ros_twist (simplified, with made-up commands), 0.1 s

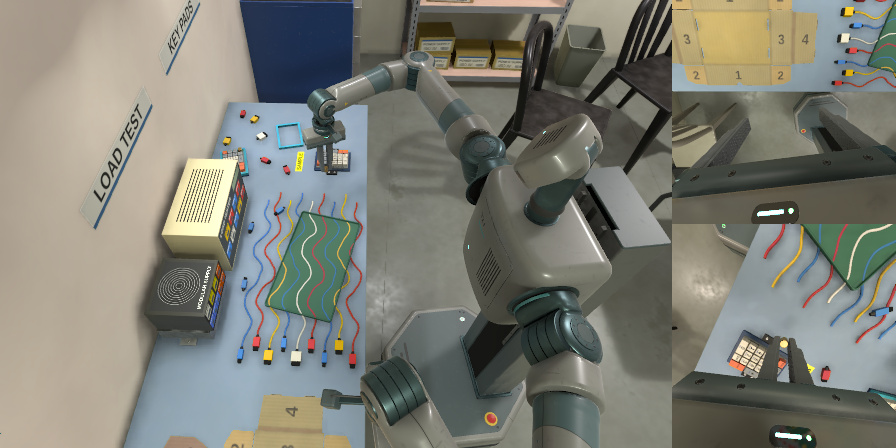R 462 -524 65, 0 1 -100, 96 26 0, 15. L 430 336 273, 0 0 -100, 0 -100 0, 128. Base. Camera 512 476 1119, -5 -58 -81, -100 10 -1

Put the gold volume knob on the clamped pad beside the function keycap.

right_twist: {linear: {x: 0.018, y: -0.219, z: 0.003}, angular: {x: 0.00, y: 0.00, z: 0.00}}
right_gripper: {position: 0.012}
left_twist: {linear: {x: 0.000, y: 0.000, z: 0.000}, angular: {x: 0.00, y: 0.00, z: 0.00}}
left_gripper: {position: 0.128}
cmd_vel: {linear: {x: 0.000, y: 0.000}, angular: {z: 0.00}}
